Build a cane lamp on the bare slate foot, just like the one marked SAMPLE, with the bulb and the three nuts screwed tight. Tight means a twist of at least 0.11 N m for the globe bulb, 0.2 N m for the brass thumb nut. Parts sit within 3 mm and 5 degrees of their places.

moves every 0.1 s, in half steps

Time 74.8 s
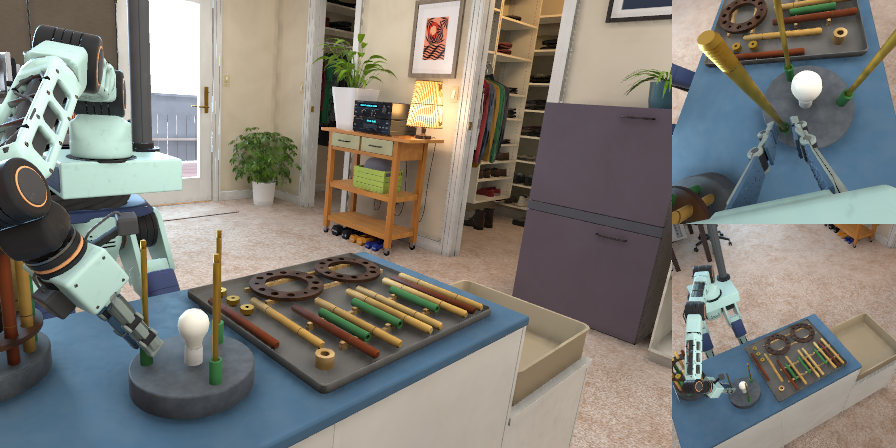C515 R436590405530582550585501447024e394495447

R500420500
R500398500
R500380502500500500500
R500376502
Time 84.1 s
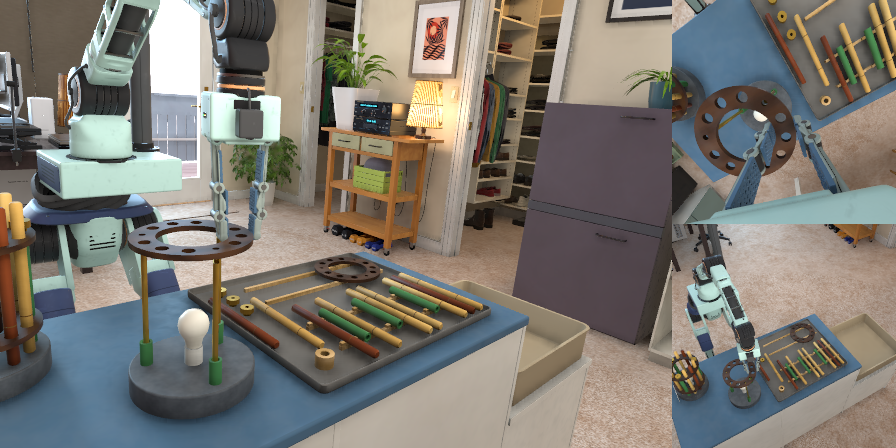C515 R468550417500600502589499545033e414453481

R500510502
R500512500
R500512498
R500510500
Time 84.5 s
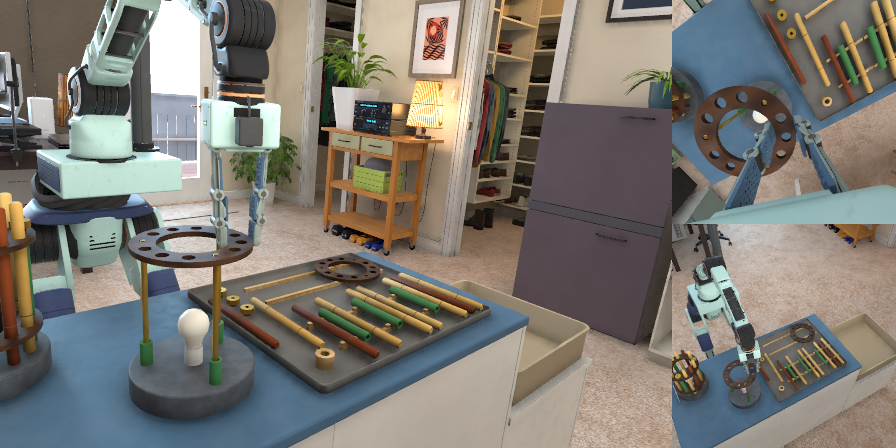C515 R468553417500600502589499545033e414454480

R500512500
R500510500
R500508500
R500508500
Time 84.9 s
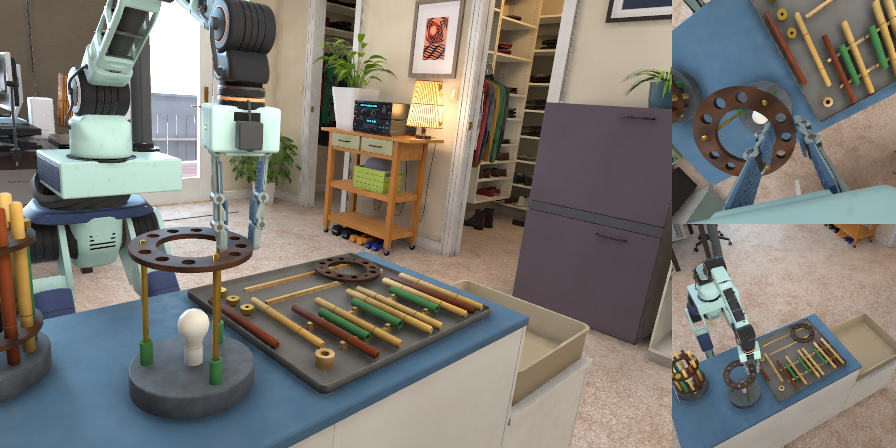C515 R468554417500600502589499545033e415454480

R500506500498500498500
hold
hold
hold
hold
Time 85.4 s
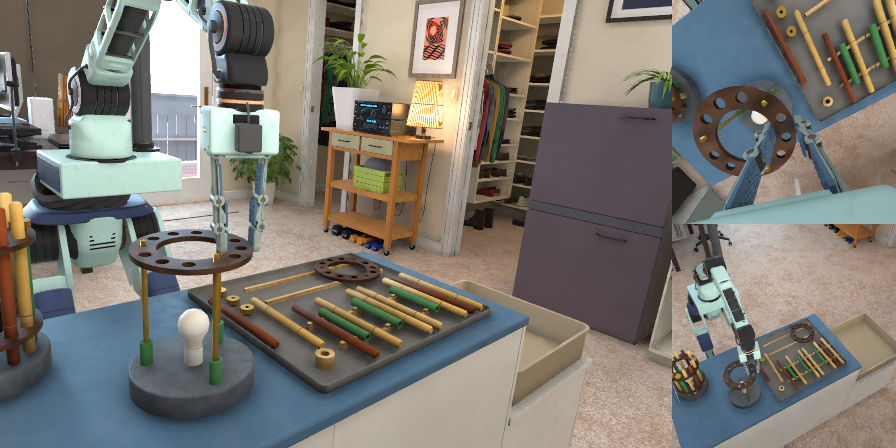C515 R468555417501600501589499545033e414454480

R500508500
R500526500
R500550500
R500572500498500498500
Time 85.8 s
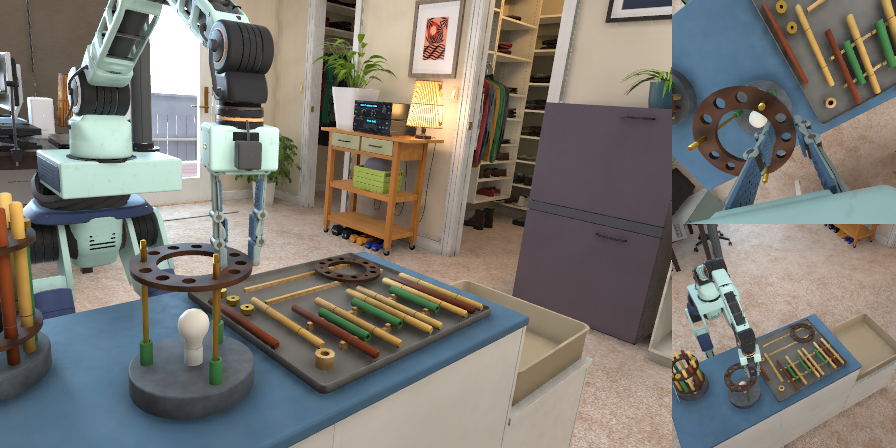C515 R468562417501600501589499545033e415456479

R500586500
R500590500498500496500
R500586500
R500572500498500498500
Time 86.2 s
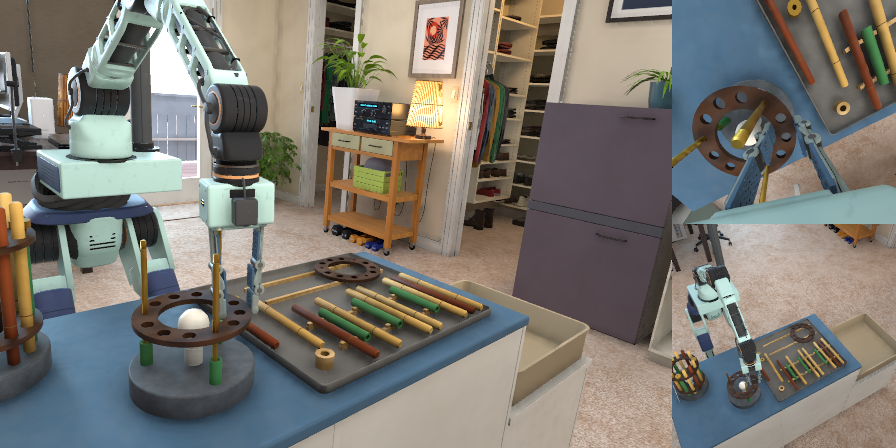C515 R468579417503600500589498545033e418463475

R500554500498500498500
R500536500
R500518500
hold
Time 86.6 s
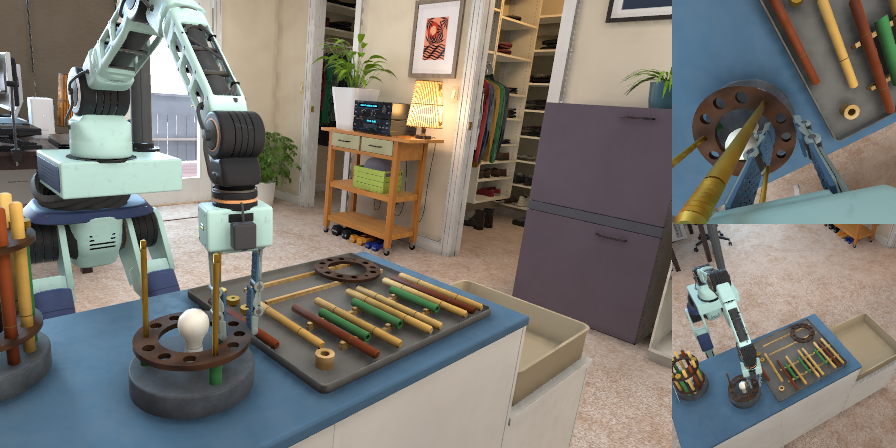C515 R468588417504600499589497545033e420467474

R500500500
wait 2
R500500500500500500510
R500500500500500500506
hold
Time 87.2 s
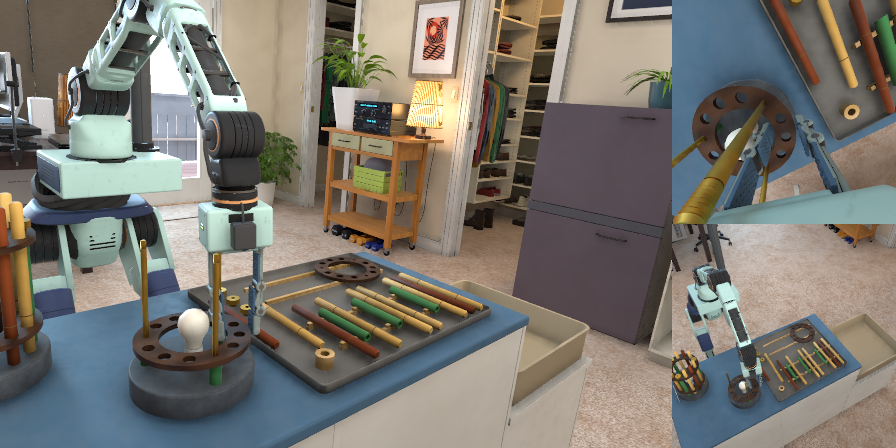C515 R468588417504600499590497544039e420467474

hold
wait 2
R500480500
R502454502498500500481
R511422511498498500500
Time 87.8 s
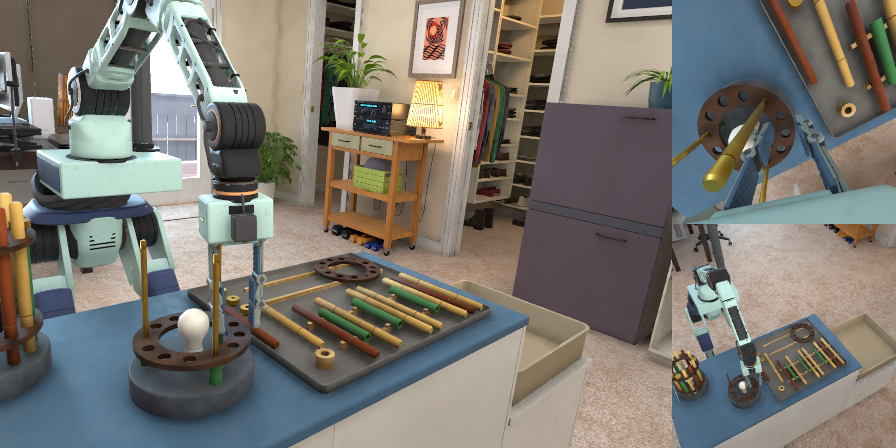C515 R468584417504600498589497545038e419464475

R524408528498498498500
R551428552494496495500
R575466576490492495500
R590494589487490493500
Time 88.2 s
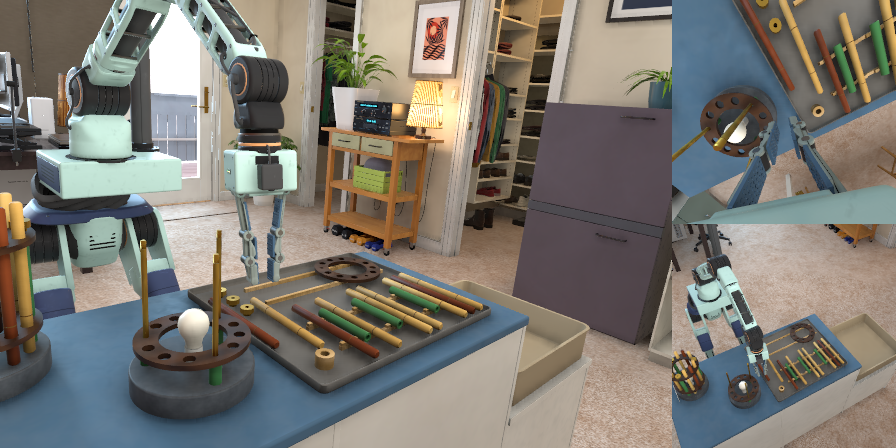C515 R478569428507600493588497548020e420454486

R590508591487490493500
R592512591487492491500
R594512590487492491500
R590512591487490491500
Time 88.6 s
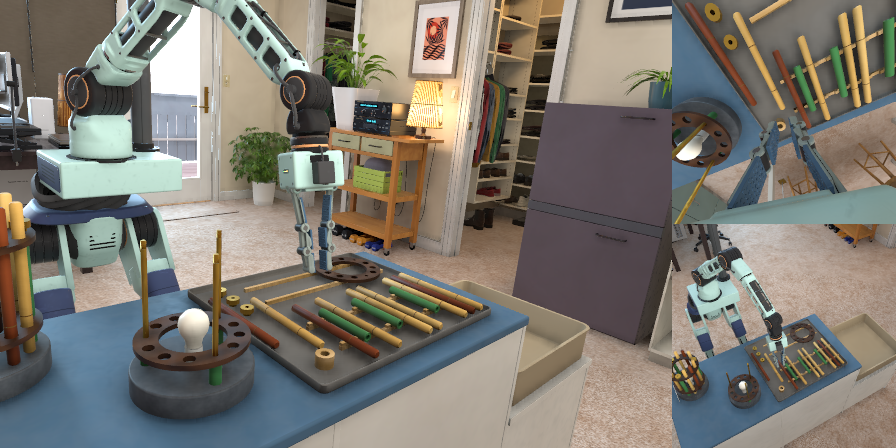C515 R499571448514598484584497554020e428453500

R588510589487490491500
R590510591487492491500
R590510589487492491500
R590512591487490491500
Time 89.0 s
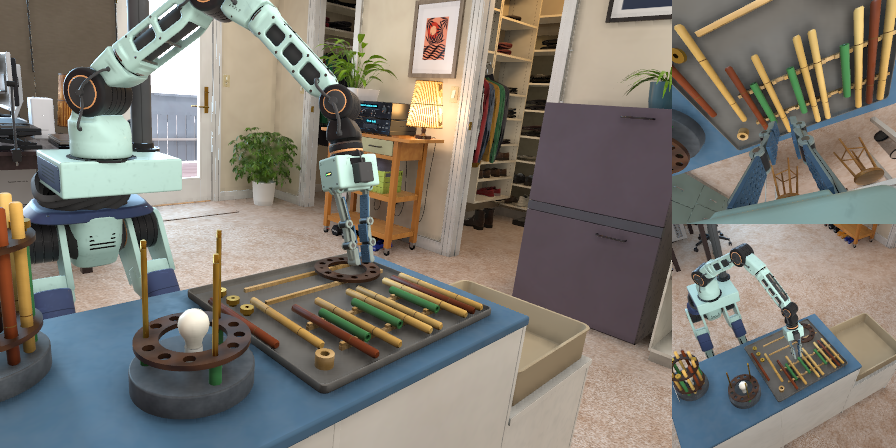C515 R518574468521595476580497560020e437457515

R590510591485490491500
R590512589485490491500
R588520587487492493500
R574548572489494493500
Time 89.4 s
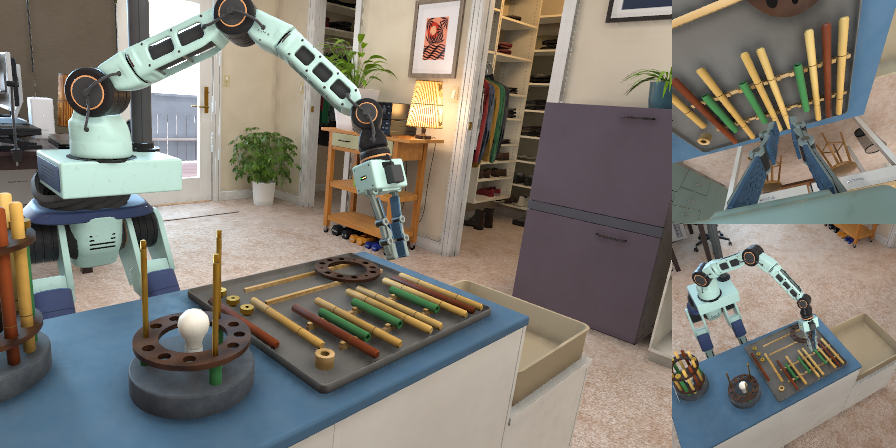C515 R538577488528591468575500566020e445468531

R555572554491494493500
R529572530
R511552509
R500528498
